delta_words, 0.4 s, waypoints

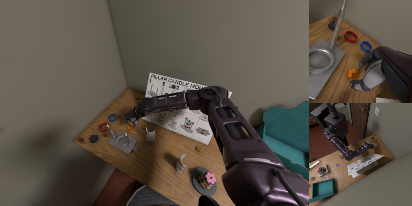R -140 520 326, -8 99 -15, -87 0 49, 24, tips 12 14 105, 12 64 106, 6 37 62, -8 34 55, -18 33 50. Base. Camera 571, 0 72 69, 100 0 0

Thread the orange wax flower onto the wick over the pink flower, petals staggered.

R left 10 down 38 away 6 cw 9 close 1t499500500m500500500r500500500l500500500 B500500500
